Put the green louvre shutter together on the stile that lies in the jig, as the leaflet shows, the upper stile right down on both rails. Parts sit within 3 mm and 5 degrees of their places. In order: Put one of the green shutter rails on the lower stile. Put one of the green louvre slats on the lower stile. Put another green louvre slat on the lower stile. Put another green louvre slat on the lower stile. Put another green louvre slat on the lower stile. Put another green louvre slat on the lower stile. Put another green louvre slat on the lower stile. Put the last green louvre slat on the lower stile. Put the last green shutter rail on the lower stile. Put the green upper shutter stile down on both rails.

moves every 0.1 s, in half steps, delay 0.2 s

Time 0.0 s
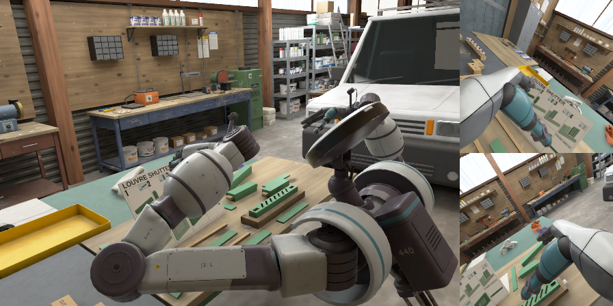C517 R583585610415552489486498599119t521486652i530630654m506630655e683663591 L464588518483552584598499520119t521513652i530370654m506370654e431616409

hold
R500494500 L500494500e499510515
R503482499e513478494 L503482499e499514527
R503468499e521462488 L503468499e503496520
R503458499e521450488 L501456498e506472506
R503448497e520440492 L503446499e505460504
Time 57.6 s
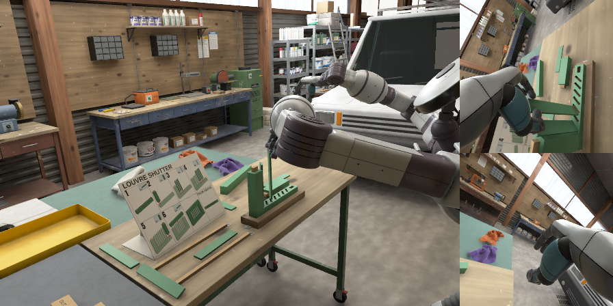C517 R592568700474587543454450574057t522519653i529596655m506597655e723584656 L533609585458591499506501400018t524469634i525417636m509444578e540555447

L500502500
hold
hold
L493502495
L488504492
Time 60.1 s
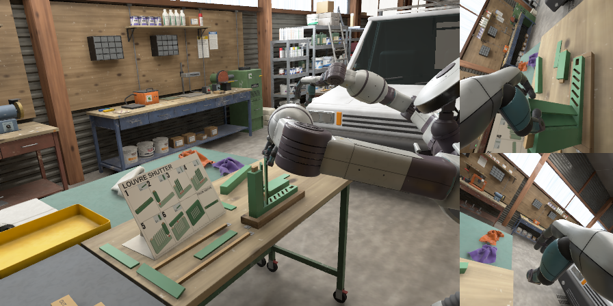C517 R592568700474587543454450574057t522519653i529596655m506597655e723584656 L530616582455589499505502400018t524469633i525416636m509444578e538559443

L500512500
hold
Lt500493497i502510496
Lt500492497i502511496
Lt500490497i502512495
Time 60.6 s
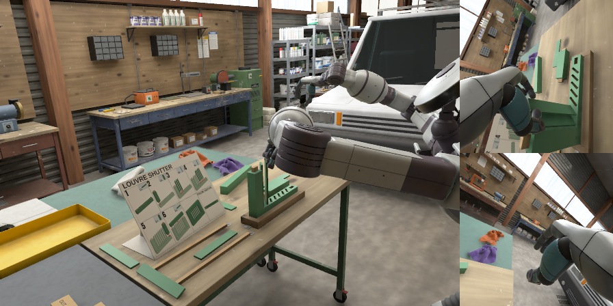C517 R592568700474587543454450574057t522519653i529596655m506597655e723584656 L530618582454589500505502400018t524468633i525416636m509444578e538560443

Lt500492497i501510496
Lt500497499i500503499
L498502499t501500500i500499500
Lt500501500
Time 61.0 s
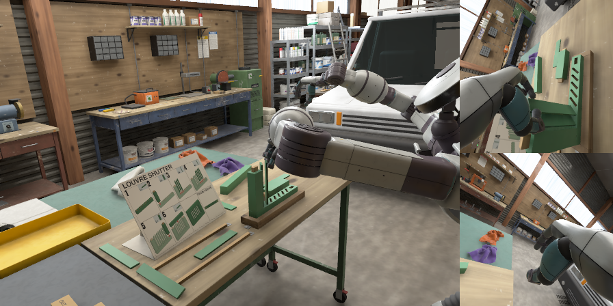C517 R592568700474587543454450574057t522519653i529596655m506597655e723584656 L530618582454589500505502400018t524468633i525416636m509444578e538560443

L500500500t500502500i500499500
Lt500503500i500497500m500501503
Lt500506500i499494500m500502508
Lt500506500i499493499m500502509
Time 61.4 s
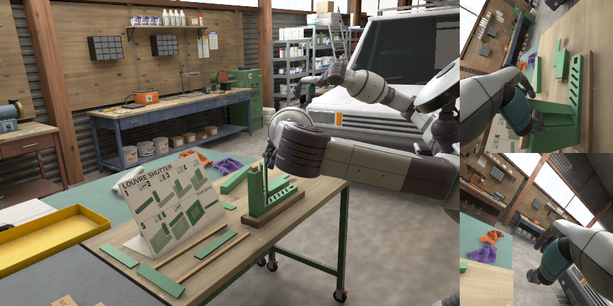C517 R592568700474587543454450574057t522519653i529596655m506597655e723584656 L530618582454589499505502400020t524470633i525415636m509444578e538560443

Lt500504500m500501509
L499494502t500501500m500500506
L500488500m500499504
L500476500m500499502
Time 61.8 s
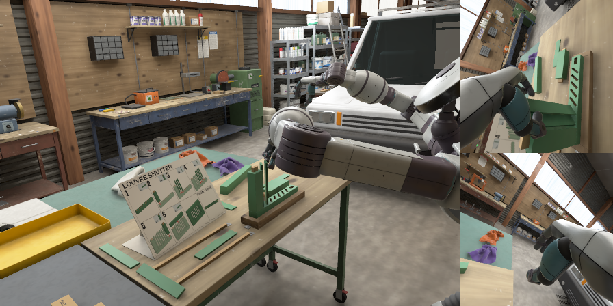C517 R592568700474587543454450574057t522519653i529596655m506597655e723584656 L530618582454589499505502400028t524476633i524408635m509447589e538560443

L503466499m500500502e507476498
L506454500m500500501
L508450501
L508460501
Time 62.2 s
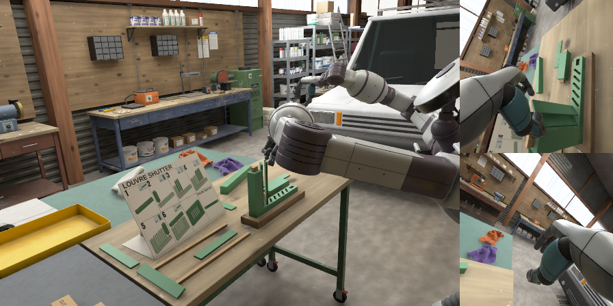C517 R592568700474587543454450574057t522519653i529596655m506597655e723584656 L530612582454589499505502400029t524476633i524408635m509446593e539556443

L506472500
L503486499
hold
hold
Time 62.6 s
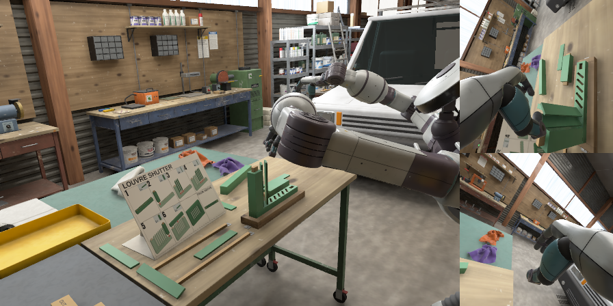C517 R592568700474587543454450574057t522519653i529596655m506597655e723584656 L532604582454589500505502400029t524476633i524408635m509446593e540553443

hold
B501499500
B505494500
B510487500
B515480500
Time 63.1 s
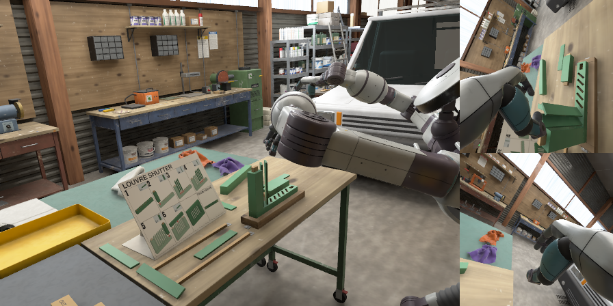C517 R592568700474587543454450574057t522519653i529596655m506597655e722584657 L532603582454589500505502400029t524476633i524408635m509446593e540553444

B519475500
L499504508 B522471501
B524468501
B525466501
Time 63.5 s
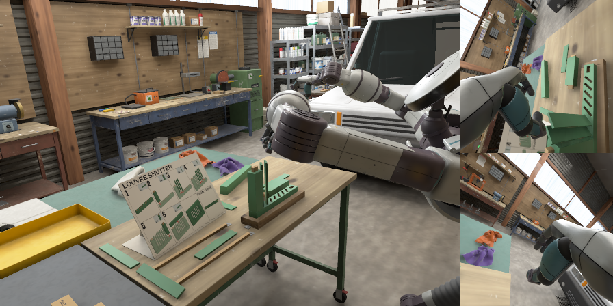C517 R588568713474587543454450574057t522519653i529596655m506597655e719584669 L528604595454589499505502400029t524476633i524408635m509446593e536553456

B525466500
B524467500
B523470500
B520474501
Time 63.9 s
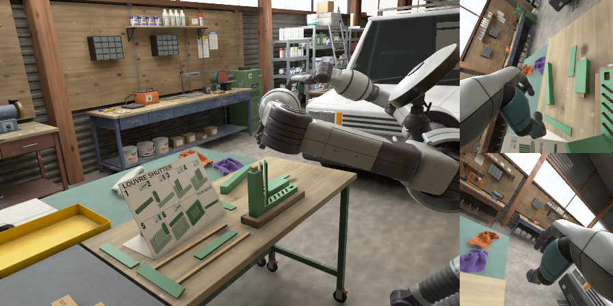C517 R583569731474587543454450574057t522519653i529596655m506597655e714584687 L523604613454589499506502400029t524476633i524408635m509446593e532553474

B516479501
B511485500
B506492500
hold
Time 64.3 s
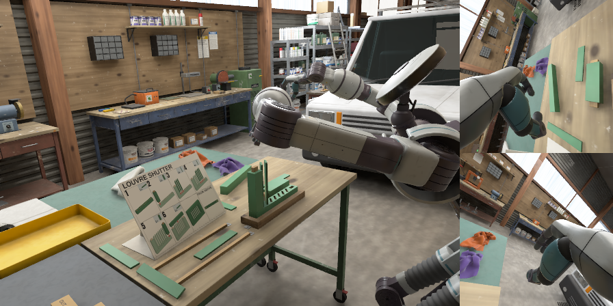C517 R579569743474587542454450574057t522519653i529596655m506597655e710584699 L519604624454589499506502400029t524476633i524408635m509446593e529553485

hold
hold
hold
hold
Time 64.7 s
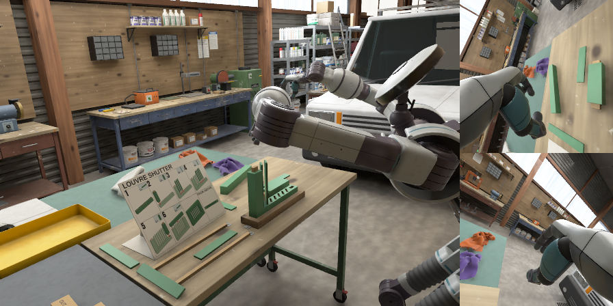C517 R579568742474587543454450573057t522519653i529596655m506597655e710584699 L520603624454589499506502400029t524476633i524408635m509446593e528553486

hold
hold
hold
L496500488501496498500
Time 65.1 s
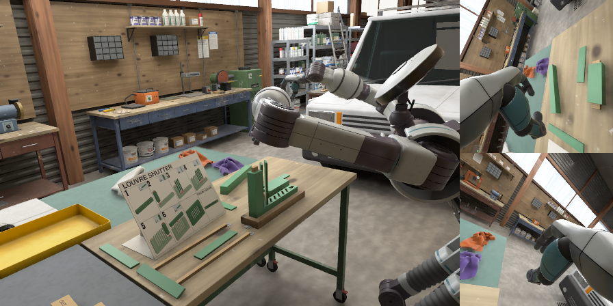C517 R579569743474587542454450574057t522519653i529596655m506597655e710584699 L520604624454589499506502400029t524476633i524408635m509446593e528553486

L488502474499488496500
L477502456498480493500
L471502439498472489500e503494461
L466502427496468486500e505492451
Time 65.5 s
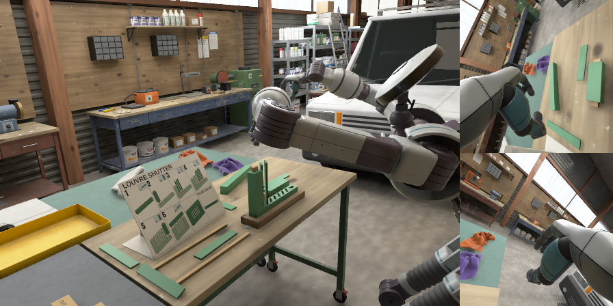C517 R579569743474587543454450573057t522519653i529596655m506597655e710584699 L517604619457590495514501401029t524476633i524408635m509446593e528553482

L462504421496464486500e505496451
L463504419498464487500e506498447
L463504419499464485500e506502447
L461502418499464485500e507504445
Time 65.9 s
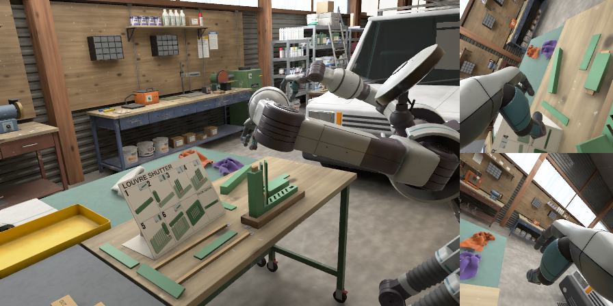C517 R579568742474587543454450573057t522519653i529596655m506597655e710584699 L510605602470594485539498408029t524476633i524408635m509446593e529552471

L461506418501464485500e509504446
L461510418503464486500e509508444
L461514418503464486500e509514446
L461520418503464486500e509518444
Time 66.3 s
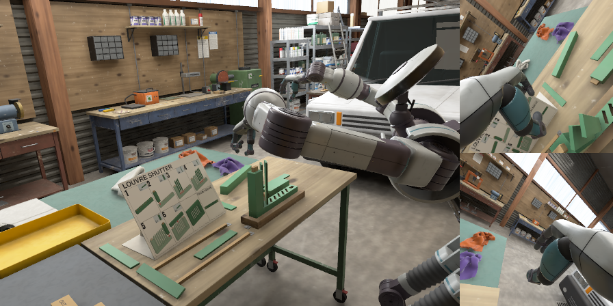C517 R579568743474587543454450573057t522519653i529596655m506597655e710584699 L502607584485597481561493421029t524476633i524408635m509446593e531554458

L462526416503464486500e512518443
L462530416504464489500e512524443
L462532416506464489500e515524440
L462534415507464487500e517524440
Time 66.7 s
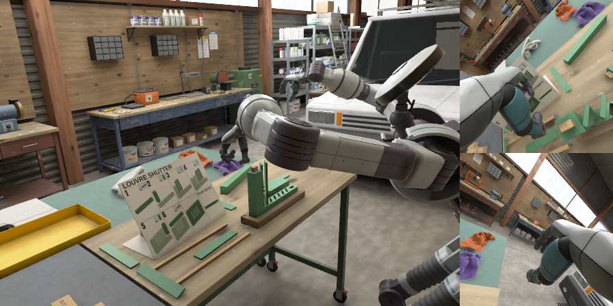C517 R579568743474587542454450573057t522519653i529596655m506597655e710584699 L495612566501598482579489440029t524476633i524408635m509446593e533559445

L462536415507464487500e519526439
L462536415508464490500e521528440
L464536415510464491500e523528440
L464534415510464491500
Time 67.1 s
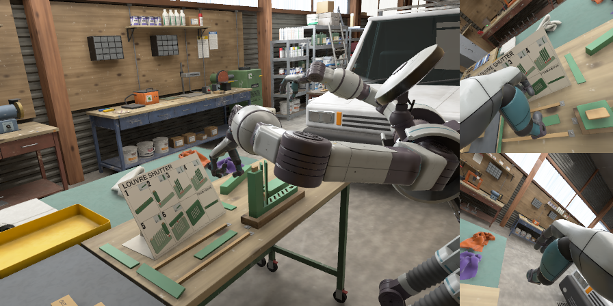C517 R579569742474587543454450573057t522519653i529596655m506597655e710585699 L487620547513599490591484463029t524476633i524408635m509446593e538565432

L465536413510464491500
L465538413512464491500
L465536413511464493500e533526444
L465536413513464494500e533522448
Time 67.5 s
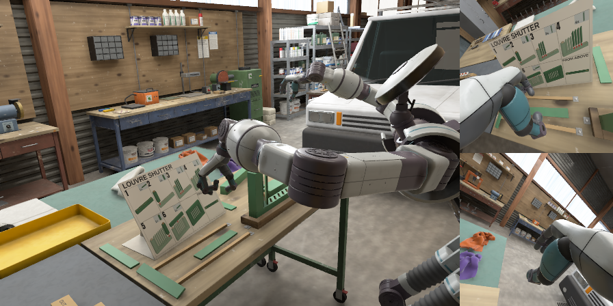C517 R579568743474587543454450573057t522519653i529596655m506597655e710584699 L480627529521598504597479487029t524476633i524408635m509446593e543572419

L465536413512464496500e536526447
L465536411512464496500e534528452
L467538412512464496500e536526453
L467534414513464498500e537526454
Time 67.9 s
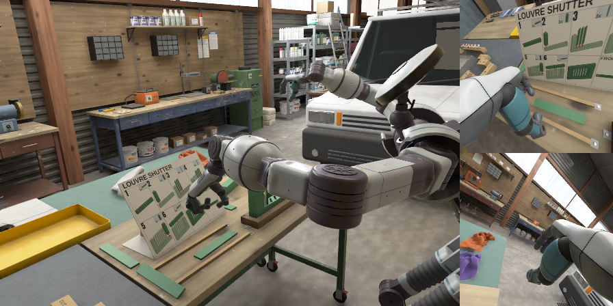C517 R579569743474587543454450573057t522519653i529596655m506597655e710585699 L472636511523595519596475511029t524476633i524408635m509446593e551577408

L467538414513464498500e539522456
L467538412513464498500
L469536415515464501500
L469538415514464503500
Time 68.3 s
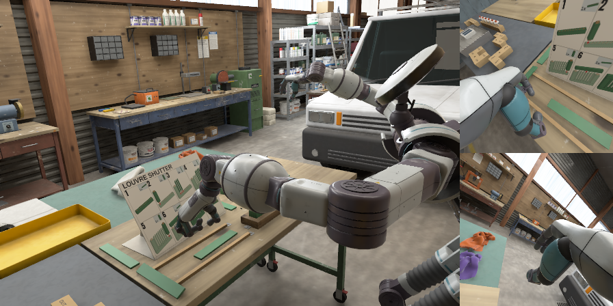C517 R579568742474587543454450573057t522519653i529596655m506597655e710584699 L464643493518592535589470534029t524476633i524408635m509446593e559582398

L469536415514464503500
L469536413514464503500
L470538415514464503500e533510471
L472538418513466505500
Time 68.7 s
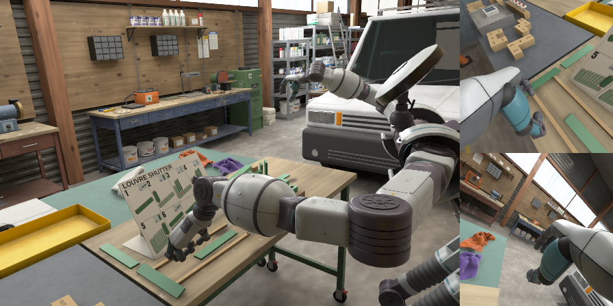C517 R579568742474587543454450573057t522519653i529596655m506597655e710584699 L457651475505588548578466553029t524476633i524408635m509446593e567588391

L474538423511468506500
L479544440507474505500
L485544459505482504500
L492536480504490501500
